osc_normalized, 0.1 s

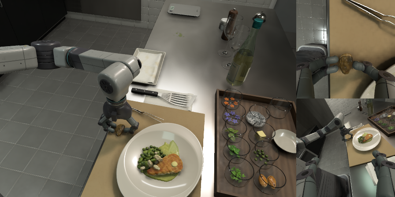R 581 -32 285, -15 86 -49, 92 -5 -38, 126, tips 0 -75 146, 12 74 147, -12 74 147. L 538 381 24, 1 0 -100, 100 3 1, 30, tips 0 23 129, 12 -23 130, -12 -23 130. Camera 719 -66 660, -13 70 -70, 98 22 3

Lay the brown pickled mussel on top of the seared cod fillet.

[0.000, 0.000, 0.000, 0.000, 0.000, 0.000, -1.00, 0.000, 0.000, 0.000, 0.000, 0.000, 0.000, 0.000, 0.000, 0.000, 0.000, 0.000, 0.000, 0.000, 0.000, 0.000, 0.62, 0.000, 0.000, 0.000, 0.000, 0.000, 0.000, 0.000, 0.000, 0.000]
